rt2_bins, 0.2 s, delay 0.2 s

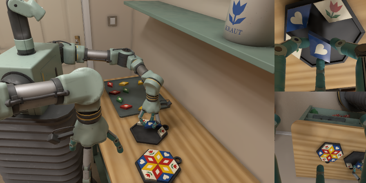R 355 -374 284, 0 0 -100, 0 100 0, 142, tips 0 -82 147, 71 41 147, -71 41 147. L 546 65 64, 0 0 -100, 65 -76 0, 42, tips 0 29 147, 25 -15 147, -25 -14 147. Base. Camera 468 -773 749, 0 86 -51, 100 2 4

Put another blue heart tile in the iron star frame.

0 128 128 128 128 128 128 0 128 128 128 128 128 128 128 128 128 131 118 123 127 128 115 207 128 128 128 128 128 128 128 128 128 128 128 128
